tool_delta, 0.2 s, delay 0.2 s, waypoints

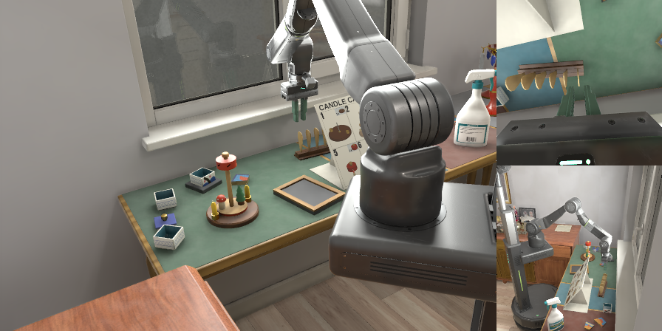R 123 496 1371, -3 100 7, -93 0 -37, 16. Base. Camera 645, -4 43 90, 100 9 0

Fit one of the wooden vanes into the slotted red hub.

R497496511500499500500 B500500500
